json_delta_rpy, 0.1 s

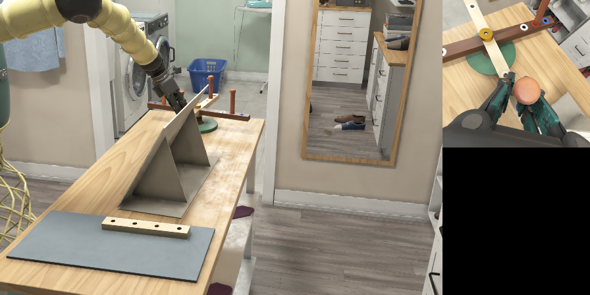R 770 142 128, 45 23 -86, 46 -89 0, 17. Camera 891 -1576 715, 2 92 -40, 100 -1 1

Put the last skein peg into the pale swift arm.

{"arm": {"position": {"x": -0.1, "y": 0.4, "z": -4.5}, "grip": 0.00}}
